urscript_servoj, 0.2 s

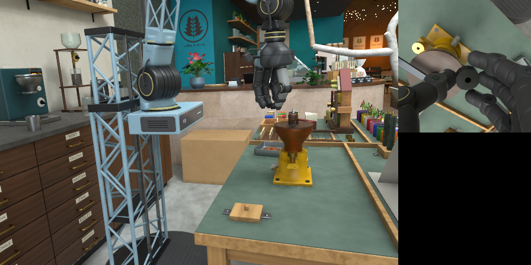R joints 28 9 7 123 1 50 -144, 510 -170 234, -2 3 -100, -54 84 4, 27, tips 0 -22 174, 30 12 175, 0 28 179, -30 12 175. Torso joints 480. Camera 544 -1109 349, -28 94 -21, 96 27 -6
servoj([0.4800, 0.1526, 0.1138, 2.1501, 0.0089, 0.8705, -2.5177])
rq_move(210)
set_thumb([0.000, -0.022, 0.174])
set_index([0.030, 0.012, 0.175])
set_middle([0.000, 0.028, 0.179])
set_ring([-0.030, 0.012, 0.175])
set_torso([0.480])

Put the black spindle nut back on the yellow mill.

servoj([0.4823, 0.2181, 0.1216, 2.0296, -0.0061, 0.9283, -2.5818])
rq_move(235)
set_thumb([0.000, -0.010, 0.169])
set_index([0.030, 0.013, 0.175])
set_middle([0.000, 0.009, 0.173])
set_ring([-0.030, 0.013, 0.175])
